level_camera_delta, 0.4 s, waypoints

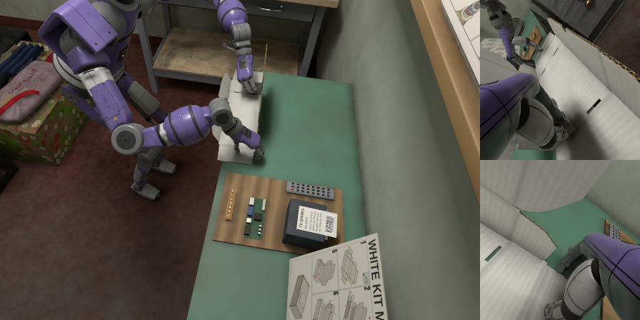R 71 898 681, -5 100 1, 99 5 -14, 48, tips 15 16 124, 21 80 125, 4 79 125, -12 79 122. L 86 887 998, 39 92 -6, 14 1 99, 0, tips 12 -38 124, 21 -50 125, 3 -50 124, -13 -49 121. Base. Camera 1674, 4 81 58, 100 -5 0

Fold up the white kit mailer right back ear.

R489503501500501502497t500500500i500496500m500497500r500500500 L499509502501500501500t508463480i497523488m503508495r501505498 B500500500
